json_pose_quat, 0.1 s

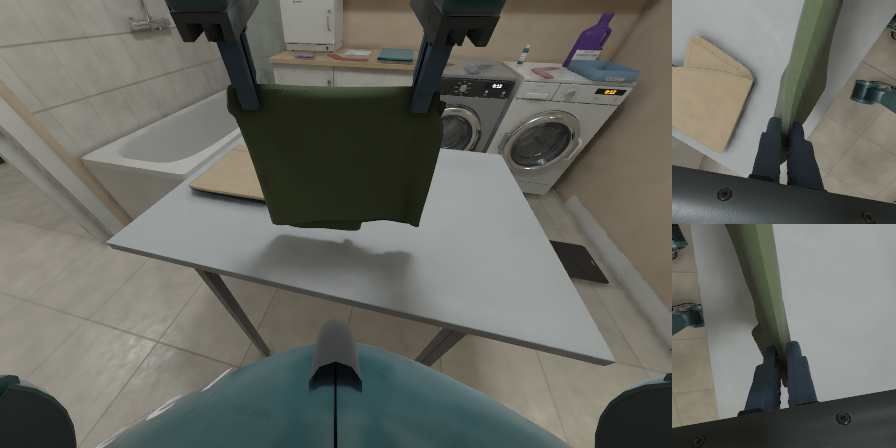R 425 -107 1108, 22 0 -98, 98 1 22, 8. L 430 109 1110, 21 0 -98, -98 0 -21, 8. Base. Head 0 45. Camera 110 -1 1196, 71 0 -71, 0 -100 0
{"right": {"position": [0.425, -0.107, 1.108], "rotation": [0.077, 0.700, 0.706, 0.079], "gripper": 0.008}, "left": {"position": [0.430, 0.109, 1.110], "rotation": [0.075, -0.705, 0.701, -0.075], "gripper": 0.008}, "base": [0.000, 0.000, 0.000], "head": [-0.002, 0.784]}

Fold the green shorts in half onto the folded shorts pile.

{"right": {"position": [0.425, -0.108, 1.108], "rotation": [0.078, 0.699, 0.707, 0.077], "gripper": 0.007}, "left": {"position": [0.430, 0.110, 1.110], "rotation": [0.076, -0.706, 0.700, -0.074], "gripper": 0.005}, "base": [0.004, 0.032, -0.018], "head": [0.000, 0.784]}
